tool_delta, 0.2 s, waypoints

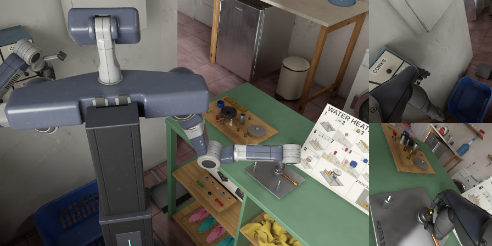R 428 1065 1010, 5 100 6, 27 -7 96, 3, tips 18 34 106, 18 58 108, 7 45 62, -10 43 55, -22 42 51. L -520 764 1153, 0 100 0, 18 0 -98, 96, tips 15 12 123, 21 -106 124, 4 -106 125, -13 -107 122, -28 -102 104. Base. Camera 1102, 1 64 77, 100 -2 0

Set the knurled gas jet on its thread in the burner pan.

R500500507500500501497t500504498i501494496m500500500r500500500l500500500 L500500500t500500500l500497498 B500500500
